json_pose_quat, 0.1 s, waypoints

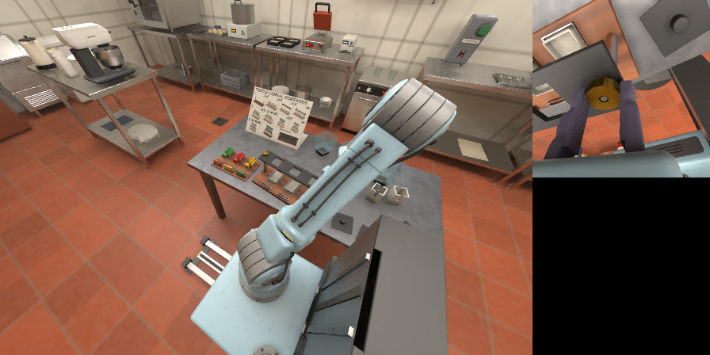R -36 -422 162, 0 0 -100, -95 30 0, 32. Base. Camera -20 119 778, 34 -55 -76, -85 -52 0
{"arm": {"position": [-0.036, -0.422, 0.162], "rotation": [0.002, 0.590, -0.807, 0.000], "gripper": 0.032}, "base": [0.000, 0.000, 0.000]}

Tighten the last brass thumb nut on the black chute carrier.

{"arm": {"position": [-0.035, -0.422, 0.162], "rotation": [0.001, 0.587, -0.810, 0.001], "gripper": 0.000}, "base": [0.001, 0.000, 0.000]}
